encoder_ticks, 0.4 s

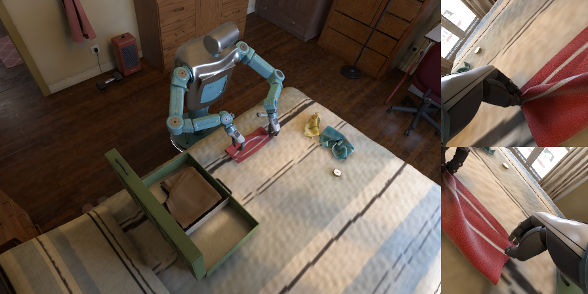R joints 82 44 -74 115 41 -75 59, 581 -146 77, 0 1 -100, 98 20 0, 15, tips 15 32 124, 21 62 125, 4 62 125. L joints 79 31 -71 97 39 -81 62, 614 134 29, -14 0 -99, -99 -2 14, 0, tips 13 -38 126, 22 -53 126, 3 -52 126. Torso joints 115. Base. Camera 1247 -972 1409, -43 44 -79, 64 76 7
2986,2547,1209,3359,2511,1197,2719,15,15,32,124,21,62,125,4,62,125,2946,2405,1241,3151,2496,1124,2756,0,13,-38,126,22,-53,126,3,-52,126,115,0,0,2048

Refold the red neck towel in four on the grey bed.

2986,2547,1209,3358,2512,1197,2718,16,15,31,124,21,62,126,4,62,125,2944,2409,1242,3161,2495,1119,2761,31,16,-22,125,21,-72,126,4,-72,126,115,0,0,2048
